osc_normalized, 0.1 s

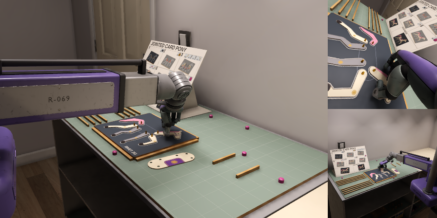R 610 253 28, -4 5 -100, 32 95 3, 18, tips 17 22 104, 17 74 105, 7 36 86, -8 32 77, -18 31 69. Base. Camera 206 -639 452, 39 86 -33, 91 -41 0

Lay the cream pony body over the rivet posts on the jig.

[-0.020, -0.060, 0.030, -0.020, -0.006, 0.040, 0.49, -0.006, -0.019, 0.006, -0.006, 0.019, 0.000, 0.000, 0.000, 0.000, 0.000, 0.001, 0.006, 0.000, 0.000, 0.000, 0.000, 0.000, 0.000]
